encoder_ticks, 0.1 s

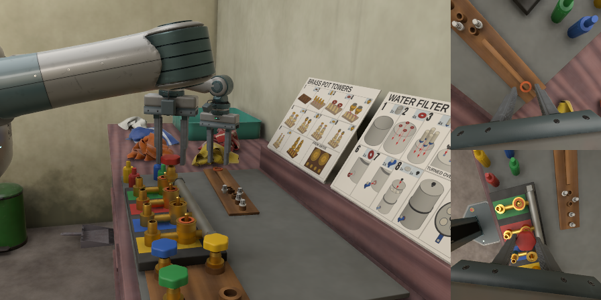R joints 104 21 -94 111 -78 87 -160, 517 -31 985, 0 0 -100, 93 -38 0, 50. L joints 94 34 -101 71 96 -83 89, 735 278 885, 0 0 -100, -79 61 0, 48. Torso joints 650. Base. Camera 344 -1045 1277, 29 92 -25, 96 -29 4
3227,2292,977,3306,1162,3033,231,50,3121,2434,895,2861,3142,1109,3061,48,650,0,0,2048

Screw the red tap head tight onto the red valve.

3225,2293,976,3307,1160,3032,231,40,3121,2434,895,2861,3142,1109,3061,48,650,0,0,2048
